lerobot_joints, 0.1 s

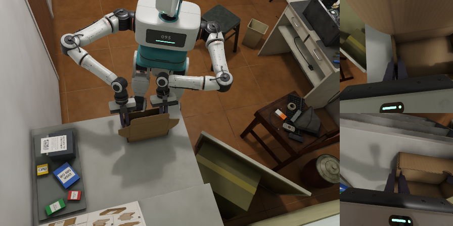R joints 94 45 -105 110 -115 58 54, 544 -153 868, 46 16 -87, -32 95 0, 10. L joints 85 16 -96 107 -123 94 -69, 476 46 862, 45 15 -88, 32 -95 0, 9. Torso joints 325. Base. Camera 1146 -33 2144, -49 7 -87, -7 99 12
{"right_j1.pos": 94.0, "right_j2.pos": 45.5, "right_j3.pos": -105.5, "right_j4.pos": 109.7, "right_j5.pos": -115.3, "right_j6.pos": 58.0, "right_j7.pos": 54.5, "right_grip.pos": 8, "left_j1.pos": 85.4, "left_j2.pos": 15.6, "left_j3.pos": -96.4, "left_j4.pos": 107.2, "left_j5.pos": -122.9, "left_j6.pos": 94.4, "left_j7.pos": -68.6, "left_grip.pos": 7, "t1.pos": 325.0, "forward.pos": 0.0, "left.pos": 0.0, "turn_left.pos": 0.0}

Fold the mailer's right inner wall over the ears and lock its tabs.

{"right_j1.pos": 92.7, "right_j2.pos": 45.1, "right_j3.pos": -106.2, "right_j4.pos": 108.7, "right_j5.pos": -116.0, "right_j6.pos": 57.4, "right_j7.pos": 54.8, "right_grip.pos": 6, "left_j1.pos": 85.4, "left_j2.pos": 15.7, "left_j3.pos": -96.3, "left_j4.pos": 107.0, "left_j5.pos": -122.6, "left_j6.pos": 94.1, "left_j7.pos": -69.2, "left_grip.pos": 0, "t1.pos": 324.3, "forward.pos": 0.0, "left.pos": 0.0, "turn_left.pos": 0.0}
